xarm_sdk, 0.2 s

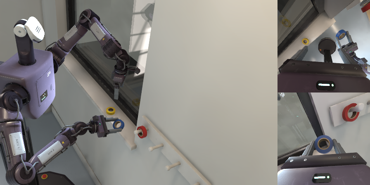R 518 34 166, 83 54 -13, 51 -83 -22, 61. L 487 141 315, 0 0 -100, 0 -100 0, 110. Camera 716 -993 1146, -9 81 -58, 98 19 11
right.set_servo_cartesian([517.6, 33.5, 166.5, -120.0, -75.0, -27.8])
right.set_gripper_position(469)
left.set_servo_cartesian([487.0, 141.1, 314.9, 180.0, 0.1, 0.0])
left.set_gripper_position(850)

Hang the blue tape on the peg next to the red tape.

right.set_servo_cartesian([537.5, -16.4, 177.0, -86.0, -74.1, -62.1])
right.set_gripper_position(398)
left.set_servo_cartesian([487.0, 140.8, 314.8, 180.0, 0.0, 0.0])
